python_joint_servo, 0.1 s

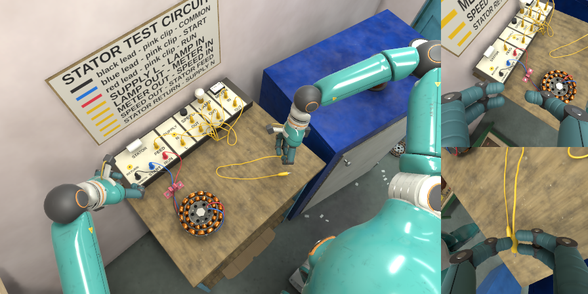R joints 145 86 -118 123 -58 58 -85, 414 -181 67, -6 32 -95, 71 -65 -27, 4, tips 0 -11 130, 12 9 130, -12 11 131. L joints 115 71 -61 73 -68 84 -125, 637 214 217, 23 -46 -86, -92 -39 -4, 29, tips 0 24 130, 12 -23 131, -12 -22 131. Torso joints 386. Base. Camera 253 241 942, 34 -32 -88, -73 -68 -3
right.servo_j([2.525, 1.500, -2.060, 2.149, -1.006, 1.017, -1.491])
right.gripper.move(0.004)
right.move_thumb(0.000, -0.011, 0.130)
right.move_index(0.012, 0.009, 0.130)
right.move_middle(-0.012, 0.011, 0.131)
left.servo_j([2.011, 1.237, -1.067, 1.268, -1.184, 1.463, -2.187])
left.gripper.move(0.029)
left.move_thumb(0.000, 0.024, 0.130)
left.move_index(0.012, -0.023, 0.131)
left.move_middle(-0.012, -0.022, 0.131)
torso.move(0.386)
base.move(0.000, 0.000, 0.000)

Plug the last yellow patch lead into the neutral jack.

right.servo_j([2.499, 1.647, -2.023, 2.198, -0.984, 0.876, -1.517])
right.gripper.move(0.000)
right.move_thumb(0.000, 0.005, 0.118)
right.move_index(0.012, -0.004, 0.122)
right.move_middle(-0.012, -0.004, 0.122)
left.servo_j([2.011, 1.236, -1.067, 1.267, -1.184, 1.463, -2.187])
left.move_thumb(0.000, 0.023, 0.130)
